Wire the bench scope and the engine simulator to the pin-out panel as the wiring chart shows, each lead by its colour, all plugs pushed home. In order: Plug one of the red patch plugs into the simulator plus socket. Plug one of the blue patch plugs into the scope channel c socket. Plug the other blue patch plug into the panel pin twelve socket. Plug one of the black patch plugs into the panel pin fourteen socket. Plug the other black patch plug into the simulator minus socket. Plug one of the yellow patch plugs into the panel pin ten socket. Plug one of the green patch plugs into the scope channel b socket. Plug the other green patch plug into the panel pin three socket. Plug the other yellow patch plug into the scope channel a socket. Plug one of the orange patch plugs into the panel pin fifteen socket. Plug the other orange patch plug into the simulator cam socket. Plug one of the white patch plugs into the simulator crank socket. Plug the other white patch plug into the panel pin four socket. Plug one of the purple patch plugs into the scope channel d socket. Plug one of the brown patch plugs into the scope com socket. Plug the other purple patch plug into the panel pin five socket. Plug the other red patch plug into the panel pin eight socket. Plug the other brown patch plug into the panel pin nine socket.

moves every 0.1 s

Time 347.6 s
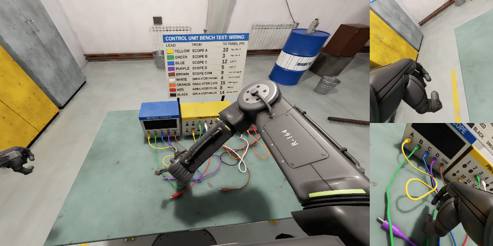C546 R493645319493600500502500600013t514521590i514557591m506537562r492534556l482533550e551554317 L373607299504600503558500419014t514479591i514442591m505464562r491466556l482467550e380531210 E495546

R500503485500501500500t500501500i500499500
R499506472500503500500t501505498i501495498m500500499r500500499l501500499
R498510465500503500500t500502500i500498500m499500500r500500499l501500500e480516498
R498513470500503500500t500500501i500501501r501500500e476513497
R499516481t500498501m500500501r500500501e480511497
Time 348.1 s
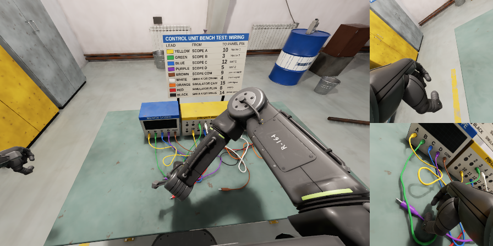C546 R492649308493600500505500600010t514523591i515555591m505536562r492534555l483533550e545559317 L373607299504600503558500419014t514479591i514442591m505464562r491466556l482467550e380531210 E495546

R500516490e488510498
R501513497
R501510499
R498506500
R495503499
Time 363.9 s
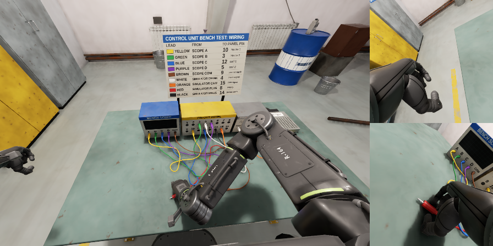C546 R494655290494600497453500589014t514521590i514558591m506536562r491534556l482533550e560577314 L373607299504600503558500419014t514479591i514442591m505464562r491466556l482467550e380532210 E495546

R501498499
R501498500t500504500i500496500
Rt500502500i501495500
Ri501495500
R501499499t500501500i500495500
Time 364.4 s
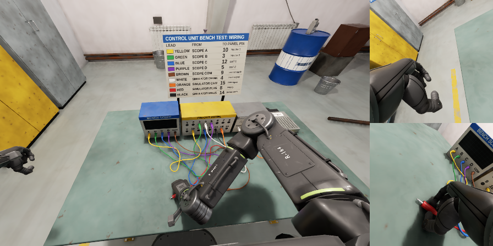C546 R494654291494600497454500589005t514526591i515551592m506536562r491534556l482533550e560577314 L373607299504600503558500419014t514479591i514442591m505464562r491466556l482467550e380532210 E495546

Rt500502500i500495500
Rt500503500i500495500
R501498499t501503498i501496498
R501496499t502512492i503488491m500500498r500500498l500500498
R501493499t503520487i505482485m500500497l501500498
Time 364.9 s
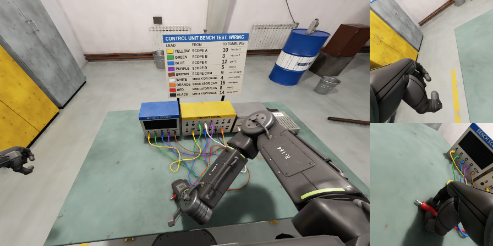C546 R494654290494600497454500589002t515528590i515547591m506536562r491534555l482533549e560576314 L373607299504600503558500419014t514479591i514442591m505464562r491466556l482467550e380532210 E495546

R501490499t503521486i505481485r500500497
R501484499t503521488i505480485m500500497l501501498
R502477499500502500500r500500498e497479506
R504468502497507498500m500500497r500500498l500500498e483455509
R509462506495514494500t503521487i505480484r500500498l500500498e478441509
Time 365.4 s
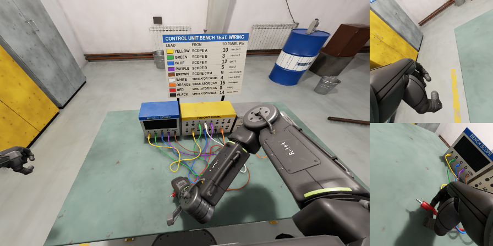C546 R494645290494600496456501590000t515529589i516547591m506536557r492534552l482534546e559569316 L373607299504600503558500419014t514479591i514442591m505464562r491466556l482467550e379532210 E495546

R520455516491524489500e490430504
R533452524488532486500m500500497r500500498l500500498e504418497
R545454532486538487500e517410488
R552459537486541489500e531424481
R556467541487541491500m500501499r500501498l500501499e547449479
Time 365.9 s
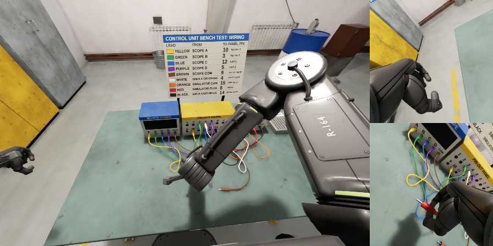C546 R509627301505598479503521598000t515529589i516547591m506536554r492534549l482533544e562535314 L373607299504600503558500419014t514479591i514442591m505464562r491466556l482467550e380532210 E495546

R558472543488541494500e557473478
R561479545489541497500e560488478
R562484545491541500500e559499477
R563490546493541504500e556505475
R563495546495541507500e552511474
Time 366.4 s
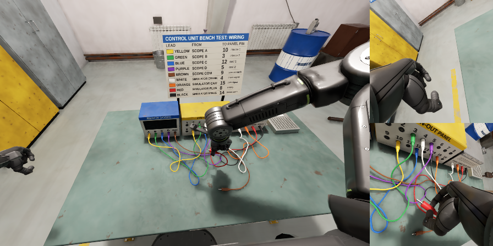C546 R534617321489593464559536573000t515529590i516547591m506537553r492535548l482535543e588529304 L373607299504600503558500419014t514479591i514442591m505464562r491466556l482467550e379532210 E495546

R563501546498541509500e550520474
R563509545501541511500e544526476
R559520545504541513500e537533480
R553529543506540514500e531539483
R539535534506535514500e522540488
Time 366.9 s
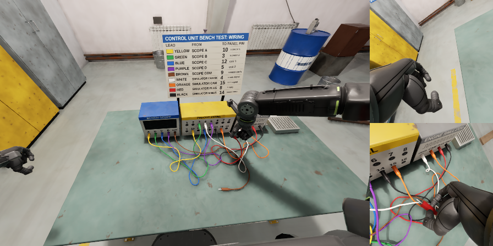C546 R558622342454587482582550527000t515529589i516547591m506537553r492535548l482535543e607541294 L373607299504600503558500419014t514479591i514442591m505464562r491466556l482467550e379532210 E495546

R525535524506528511500e514538493
R512526518505518507500e505527499
R504514514
R501505509i505479483r500501499l500501500
R500501504
